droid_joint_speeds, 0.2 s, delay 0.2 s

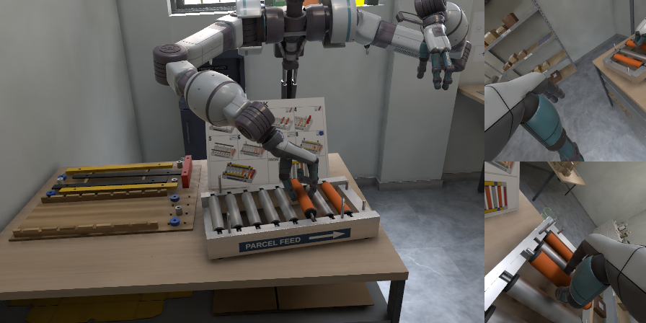R joints 100 37 -96 77 118 -47 -77, 818 -90 944, 27 6 -96, -12 99 3, 14, tips 23 34 153, 23 81 155, 9 56 78. L joints 37 69 5 135 66 -94 40, 525 378 1180, 0 0 -100, -100 0 0, 119, tips 21 14 152, 30 -130 154, 6 -130 154. Torso joints 512. Base. Camera 1812 -271 1512, -91 1 -42, 4 100 -5

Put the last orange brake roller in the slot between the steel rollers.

[-0.10, -0.02, 0.07, -0.06, 0.04, -0.03, -0.18, 1.00, 0.000, 0.000, 0.000, 0.000, 0.000, 0.000, 0.000, 0.000, 0.000, 0.00, 0.00, 0.00, 0.00, 0.00, 0.00, 0.00, 0.00, 0.000, 0.000, 0.000, 0.000, 0.000, 0.000, 0.000, 0.000, 0.000, 0.000, 0.000, 0.000, 0.00]
